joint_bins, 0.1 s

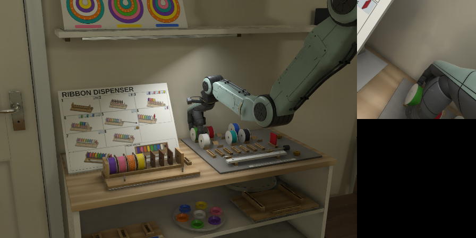R joints 13 34 65 -4 -63 6, 791 -157 43, 0 0 -100, 95 -32 0, 34, tips 19 19 148, 20 92 150, 8 52 89, -14 48 79. Torso joints 672. Base. Camera -320 851 542, 74 -61 -28, -64 -77 0

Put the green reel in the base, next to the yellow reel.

128 128 128 128 128 128 42 128 129 128 128 127 128 128 128 128 128 128 128 128 128 128 128
